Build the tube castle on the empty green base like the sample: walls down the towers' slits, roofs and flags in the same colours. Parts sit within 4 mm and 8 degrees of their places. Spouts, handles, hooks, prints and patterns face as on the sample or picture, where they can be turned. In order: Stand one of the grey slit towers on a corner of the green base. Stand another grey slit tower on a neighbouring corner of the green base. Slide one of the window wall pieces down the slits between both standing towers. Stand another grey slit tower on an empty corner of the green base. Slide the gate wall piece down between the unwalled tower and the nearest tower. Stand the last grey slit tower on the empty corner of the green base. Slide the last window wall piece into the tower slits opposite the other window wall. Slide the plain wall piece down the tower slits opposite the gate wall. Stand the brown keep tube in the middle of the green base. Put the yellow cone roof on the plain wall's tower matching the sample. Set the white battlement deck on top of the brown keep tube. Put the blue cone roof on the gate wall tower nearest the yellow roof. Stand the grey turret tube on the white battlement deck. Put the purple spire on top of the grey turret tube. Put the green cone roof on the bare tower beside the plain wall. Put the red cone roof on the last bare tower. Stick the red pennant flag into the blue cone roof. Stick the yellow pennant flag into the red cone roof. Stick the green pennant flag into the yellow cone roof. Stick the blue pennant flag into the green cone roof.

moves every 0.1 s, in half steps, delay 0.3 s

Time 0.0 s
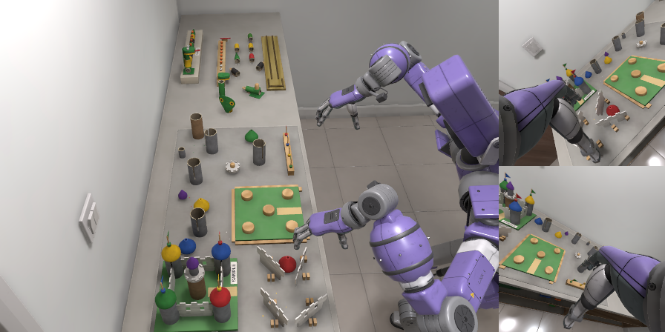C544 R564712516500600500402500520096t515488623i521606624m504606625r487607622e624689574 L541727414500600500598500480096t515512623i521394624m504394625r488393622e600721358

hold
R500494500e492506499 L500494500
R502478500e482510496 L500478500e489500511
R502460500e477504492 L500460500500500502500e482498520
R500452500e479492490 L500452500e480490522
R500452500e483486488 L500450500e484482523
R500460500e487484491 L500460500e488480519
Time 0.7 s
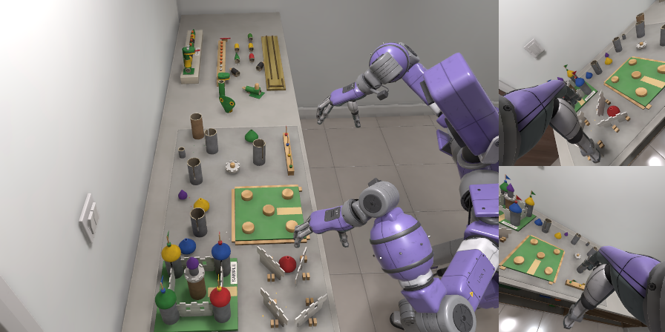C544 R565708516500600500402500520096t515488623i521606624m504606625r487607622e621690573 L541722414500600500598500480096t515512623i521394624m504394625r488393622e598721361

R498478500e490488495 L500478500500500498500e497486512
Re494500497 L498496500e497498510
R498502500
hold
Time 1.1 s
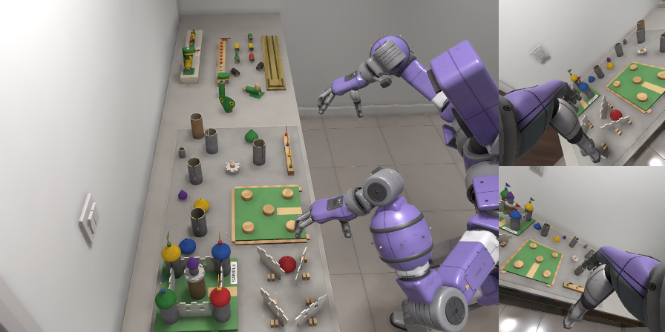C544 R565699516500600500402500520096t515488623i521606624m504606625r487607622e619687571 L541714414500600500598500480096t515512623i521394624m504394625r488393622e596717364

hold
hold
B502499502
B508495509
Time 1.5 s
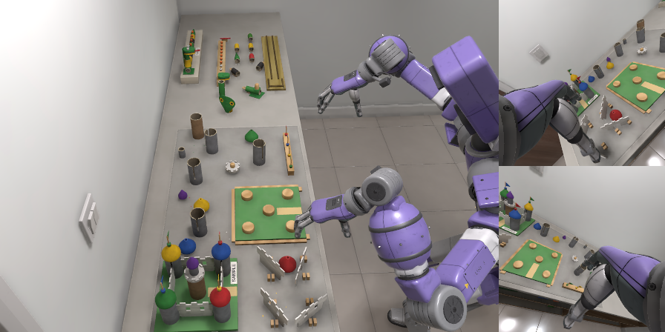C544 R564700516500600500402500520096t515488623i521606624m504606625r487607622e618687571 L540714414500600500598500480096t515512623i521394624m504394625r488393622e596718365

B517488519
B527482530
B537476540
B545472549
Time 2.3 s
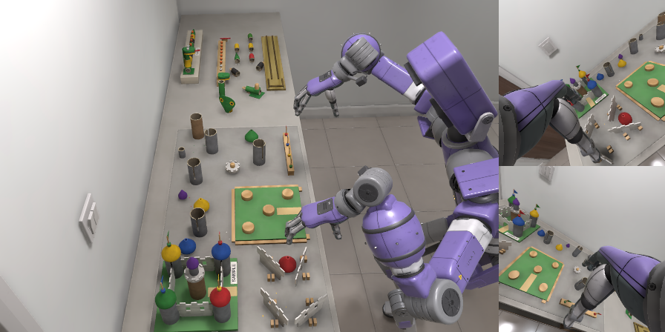C544 R540700514500600500400500504096t515488623i521606624m504606625r487607622e584687577 L532714409500600500600500495096t515512623i521394624m504394625r488393622e594718369

B551468557
B545472550
B539476544
B530481533
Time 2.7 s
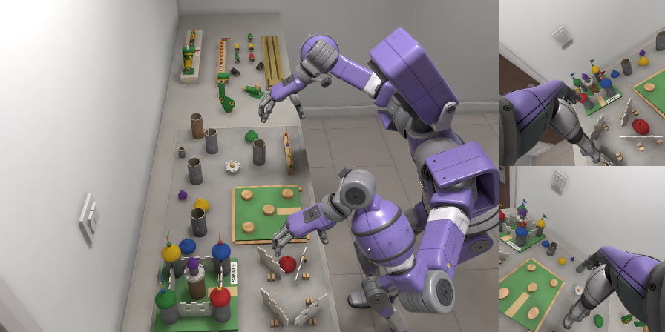C544 R513700508500600500401500488096t515488623i521606624m504606625r487607622e547687577 L523715404500600500599500512096t515512623i521394624m504394625r488393622e592718374

B521486524
B510493512
R506498499
L506498499
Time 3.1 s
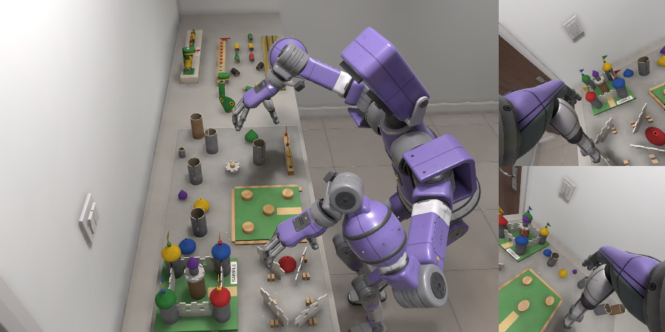C544 R498700502500600500403500477096t515488623i521606624m504606625r487607622e525687573 L519715399500600500597500522096t515512623i521394624m504394625r488393622e590718376

hold
hold
hold
hold
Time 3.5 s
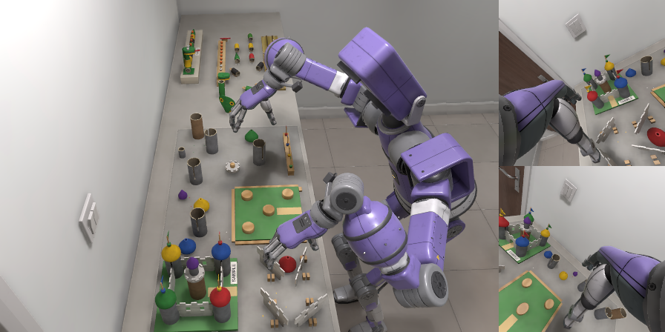C544 R498700501500600500403500477096t515488623i521606624m504606625r487607622e524687573 L520714398500600500597500523096t515512623i521394624m504394625r488393622e590718376

hold
hold
Lr500502501
Li501500500m501500500r500525500
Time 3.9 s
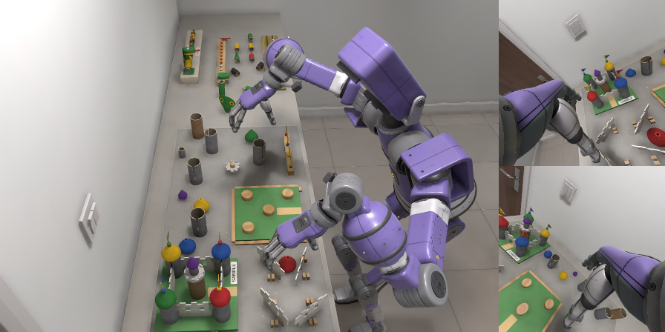C544 R498700501500600500403500477096t515488623i521606624m504606625r487607622e524687573 L519714398500600500597500523096t515512623i521394624m504394625r488393622e590718377

Li502500500m502500500r501555484
Li502500500r502558458
Lr502535447
Lr501509466
Lr501501486
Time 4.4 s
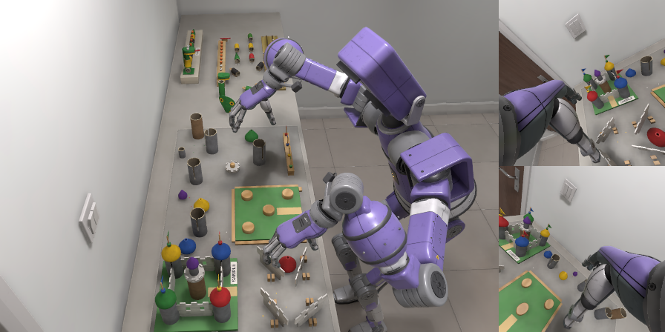C544 R498700501500600500403500477096t515488623i521606624m504606625r487607622e524687573 L519714398500600500597500523096t515512623i523395624m505394625r488438613e590718377

Lr500500496
hold
Rr500498500 Lr500500499
Ri501500500m501500500r500475500
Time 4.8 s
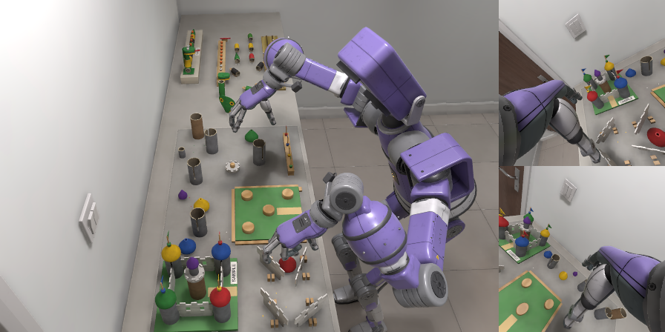C544 R498700501500600500403500477096t515488623i521606624m504606625r487607622e524687573 L519714398500600500597500523096t515512623i523394624m506394625r490459568e590718377

Ri502500500m502500500r501445484
Ri502500500r502442458
Rr502465447
Rr501491466
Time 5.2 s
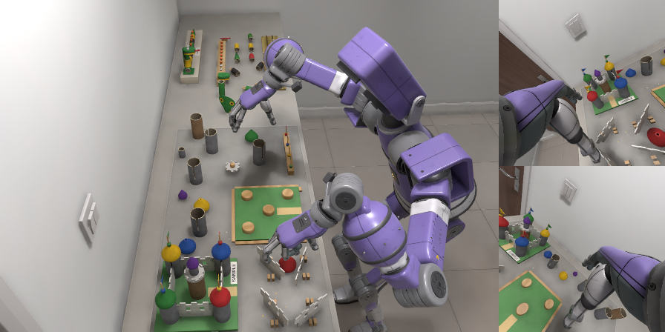C544 R498700501500600500403500477096t515488623i522605624m505606625r488575620e524687573 L519714398500600500597500523096t515512623i523394624m506394625r490459566e590718377

Rr501499486
Rr501500496
R498500502t500503501i500494501m500497500 L498500502t500497501i500506501m500503500
R493500507500504500500t500509501i500488501m500491500r500500499 L491498509t500491501i500512501m500509500
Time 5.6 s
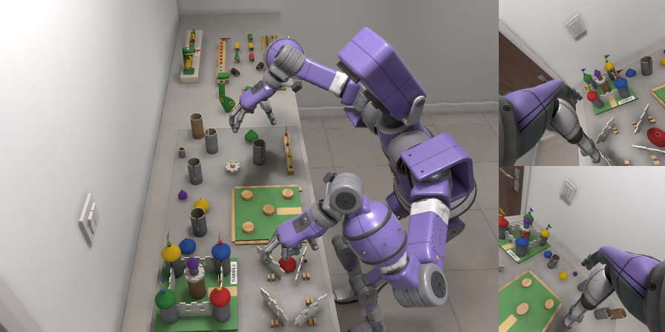C544 R498700501500600500403500477096t515488623i523606624m506606625r490541568e524687573 L519714398500600500597500523096t515512623i523394624m506394625r490459566e590718377

R484502517500510500500t500512501i500486500m500488500e509490515 L482500518t500488501i501514500m500512500e484490504
R471512533500520500500t500512500i501488500m500488500e519484530 L464506537500502500500t500488500i501512500m500512500e475482508
R457524550500528500500t500511500i501489500m500488500e524486540 L449516553t500489500i500511500m500512500e465482513
R448536563500534500500t500511500i500494500m500489500e518502540 L433524568500502500500t500489500i500506500m500511500e441494525
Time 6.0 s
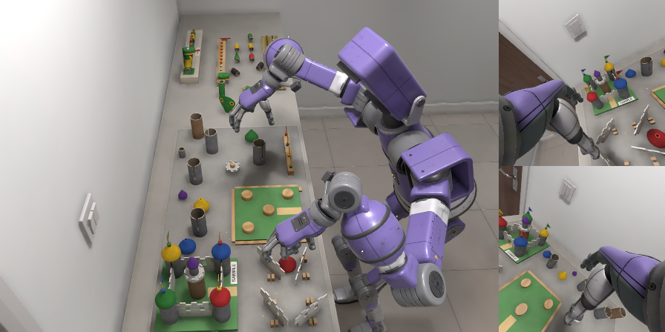C544 R496700502500600500402500480084t515497624i523593625m506598625r490540566e524687574 L518714400500600500597500523084t515503624i523407625m506403625r490459566e588717377

R441542569500538500500t500507500i500496500m501495500 L427530573500502500500t500493500i500504500m500505500
R437546570500538500500t500501500i500499500m501500500 L422534577500504500500t500499500i500501500m501500500
R437546570500540500500t500509500i500494500m500496500r500500499 L424534577t500491500i500506500m500504500r500500498
R439546571500540502500t500501500i500499500m500498500r499500500 L424534577500502502500t500499500i500501500m500502500r500500499
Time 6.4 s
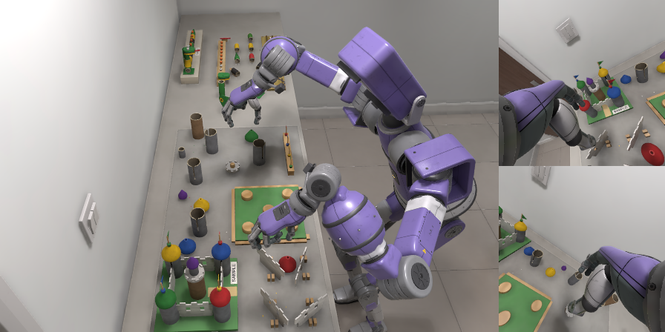C544 R487706514500600500400500503059t515510624i524583625m506584625r490540566e528687582 L505719413501600500598499522059t515490624i524417625m506416625r490459566e577715382

R439546571500540502500t500508500i500497500m500495500r500500499 L425534575500502502500t500492500i500503500m500505500r500500499
R439544571500538500500t500497500i500503500m500500499r500500501 L425538575t500503500i500497500m501500500r500500501
R439544571502540500500m500501500 L427540575500504502500m500499500
R439546571502540500500 L427544575
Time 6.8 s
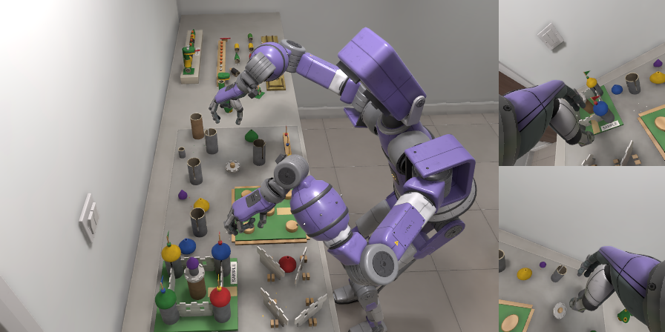C544 R474716529500600500405500531052t515514624i524580625m506582625r490540566e529692586 L489726429501600500598499520052t515486624i524420625m506418625r490459565e563718393

R437546570500540502500 L427546573e454504564
R439546569500538502500 L429546572500502500500
R444546565502538502500 L427546571
R453550554502532500500 L427550571502502502500
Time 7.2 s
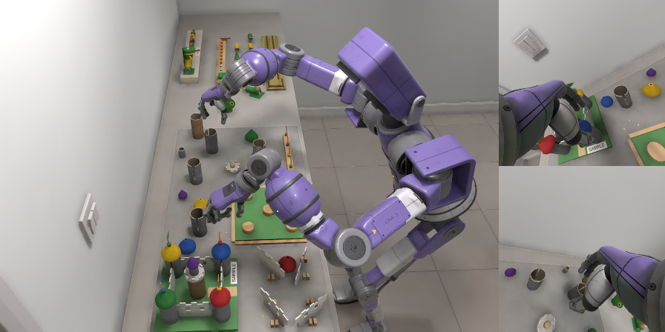C544 R461725544501600500417501556056t515511624i524582625m506583625r490540567e529696586 L474735444500600500598500518056t515489624i524418625m506417625r490459566e552720407

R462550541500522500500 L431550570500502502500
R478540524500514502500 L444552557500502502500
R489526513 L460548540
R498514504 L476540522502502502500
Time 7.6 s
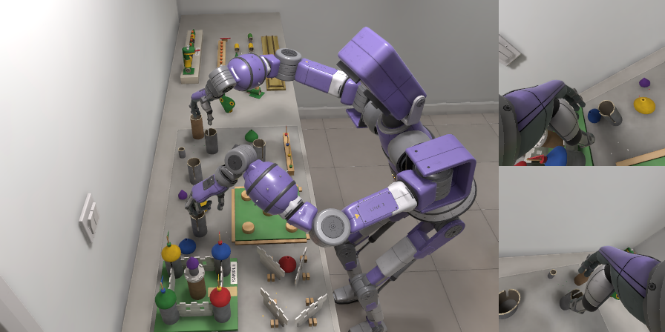C544 R451736555501600500432501573056t515511624i524582625m506583625r490540567e527700583 L460745459501600500599499516056t515489624i524418625m506417625r490459566e543720424

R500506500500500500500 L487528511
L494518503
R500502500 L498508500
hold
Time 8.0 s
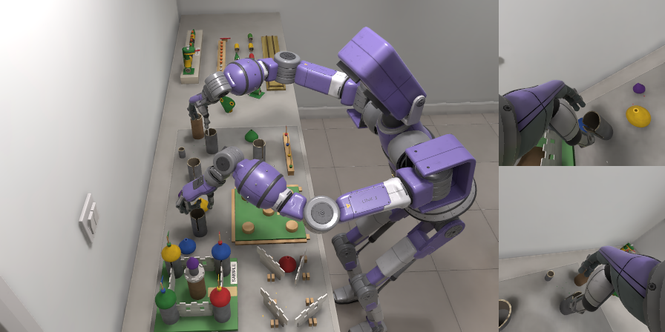C544 R449739557500600500434500575056t515511624i524582625m506583625r490540567e526701583 L454753465500600500599500515056t515489624i524418625m506417625r490459566e541722432

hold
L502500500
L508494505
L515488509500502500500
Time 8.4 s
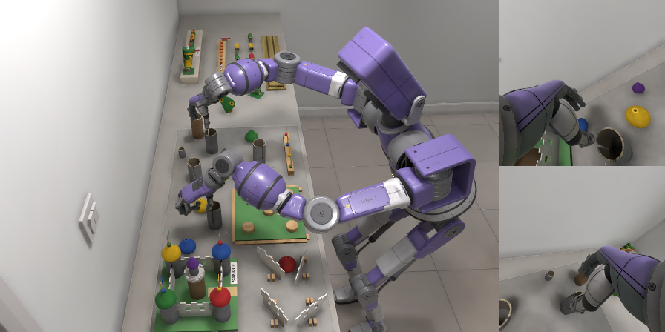C544 R449740557500600500434500575056t515511624i524582625m506583625r490540567e526701583 L453754466500600500599500515056t515489624i524418625m506417625r490459566e541722432

L532484519500504500500
L546486526500506500500
L546496528500506500500e508510479
L538508524
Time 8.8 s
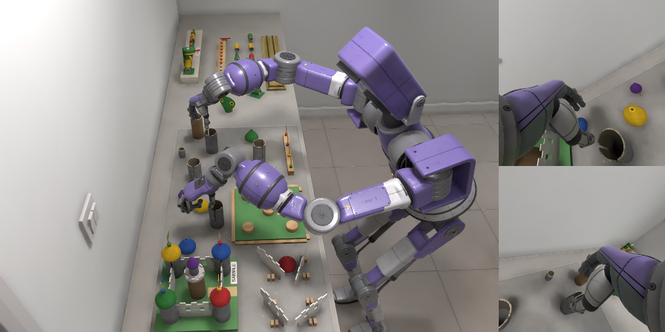C544 R449740557500600500434500575056t515511624i524582625m506583625r490540567e526701583 L457752468500600500599500514056t515489624i524418625m506417625r490459566e542723430

L525514514500502498500
L513516507
L504510502
L500506502
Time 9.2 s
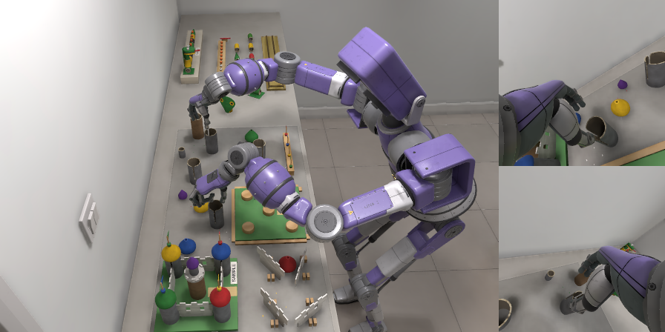C544 R449740557500600500434500575056t515511624i524582625m506583625r490540567e526701583 L465752472500600500599500511056t515489624i524418625m506417625r490459566e544726426

L500502502
hold
hold
hold
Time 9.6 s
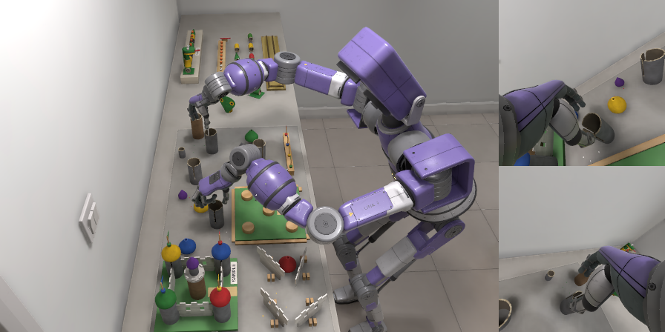C544 R449740557500600500434500575056t515511624i524582625m506583625r490540567e526701583 L465754473500600500599500511056t515489624i524418625m506417625r490459566e544727427

L504506502
L507514507
L507526509500498500500
L505534507
L504536504
L502532500t500497500i500503500m500503500
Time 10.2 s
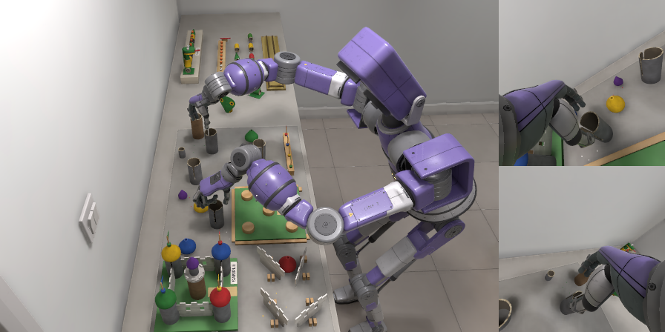C544 R449740557500600500434500575056t515511624i524582625m506583625r490540567e526701583 L466756474500600500599500511056t515489624i524418625m506417625r490459566e544728427

L500520500t500495500i500505500m500505500
L500514500t500495500i500505500m500505500
Lt500496500i500505500m500505500
Lt500496500i500505500m500505500
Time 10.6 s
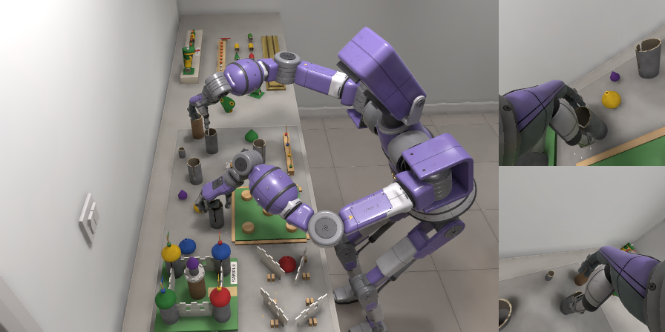C544 R449740557500600500434500575056t515511624i524582625m506583625r490540567e526701583 L467763474500600500599500512053t515487625i524419625m506419625r490459566e546732427

Lt500496500i500505500m500505500
Lt499500500i500501500m500501500
Lt500494499i500502500m500502499r500500499
Lt501487498i499504499m500505498r500500497
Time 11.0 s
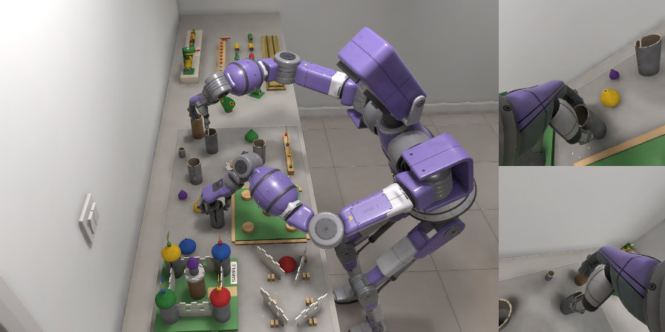C544 R449740557500600500434500575056t515511624i524582625m506583625r490540567e526701583 L467764474500600500599500512044t515483625i524425625m506425626r490459566e546732427

L500498500t501483497i499507499m500507498
L504488504m500508498r500500497
L511476513500498500500t501484497i499509499m500509498r500500497
L525466529500496500500
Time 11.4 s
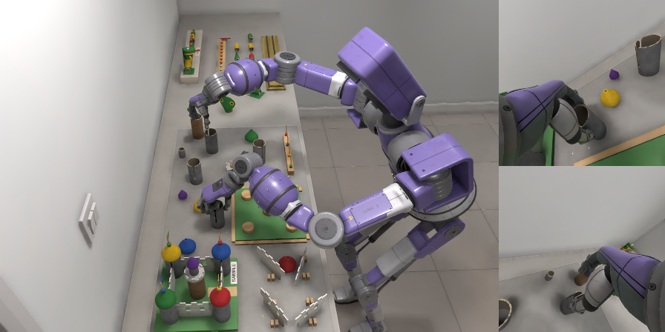C544 R449740557500600500434500575056t515511624i524582625m506583625r490540567e526701583 L467764474500600500599500512042t515482624i524426625m506425625r490459564e546732427

L540462546500494500500r500500497
L555464559500492500500e490490521
L562468568500492500500i499508498r500499497
L569472577500492500500e485482535
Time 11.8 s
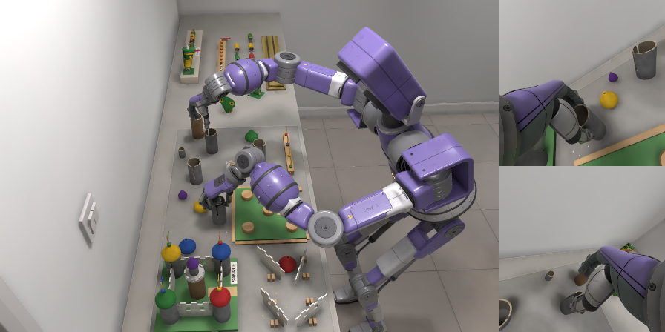C544 R449740557500600500434500575056t515511624i524582625m506583625r490540567e526701583 L470759478500600500599500513041t515482624i524427626m506426625r490459561e545731429

L567478575500492498500e483466531
L556494564498492498500r500499498e486466525
L540510544e490474517
L524518526500496498500e495486508
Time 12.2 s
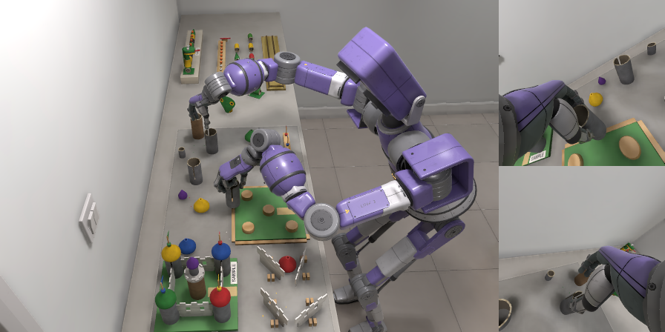C544 R449740557500600500434500575056t515511624i524582625m506583625r490540567e526701583 L483752493499600501598501519041t515482624i524427625m506426625r490458557e542727434

L513516513e498490502
L505512507
L500506502
R500500500
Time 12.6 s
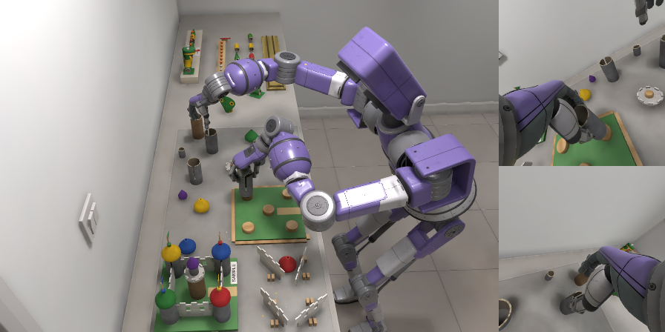C544 R449740557500600500434500575056t515511624i524582625m506583625r490540567e526701583 L491754501500600500597500523041t515482624i524427625m506426625r490458556e540723437

hold
hold
hold
L500502502
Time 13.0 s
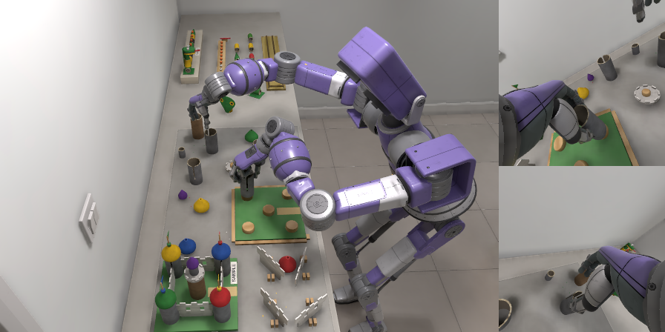C544 R449739557500600500434500575056t515511624i524582625m506583625r490540567e526701583 L491755501500600500597500523041t515482624i524427625m506426625r490458556e541723437

L500508502502500502500
L498512502
L498518500
L500522502
L500524500
L500522500
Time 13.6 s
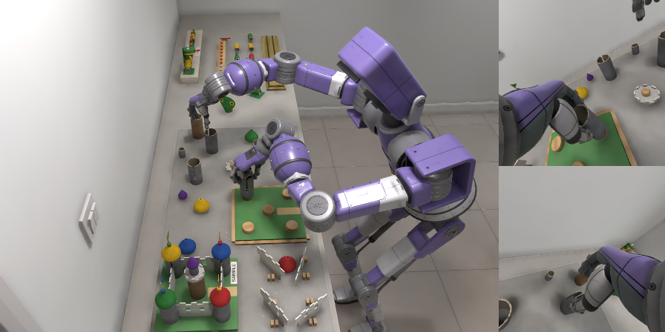C544 R449739557500600500434500575056t515511624i524582625m506583625r490540567e526701583 L491757502499600501597500523041t515482624i524427625m506426625r490458556e541725437

L500520500
L500514500
hold
hold
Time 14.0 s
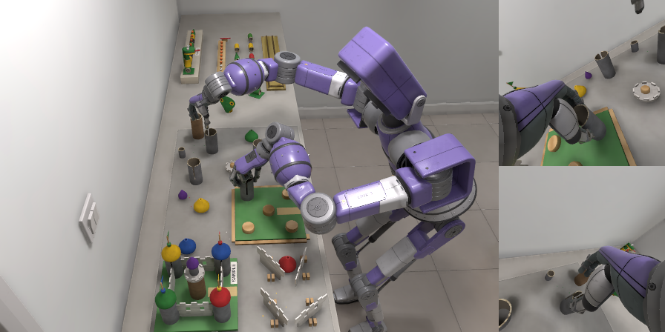C544 R450739557500600500434500575056t515511624i524582625m506583625r490540567e526701583 L491761502499600501597501523041t515482624i524427625m506426625r490458556e541727437

L500500500
hold
hold
hold
L500500500
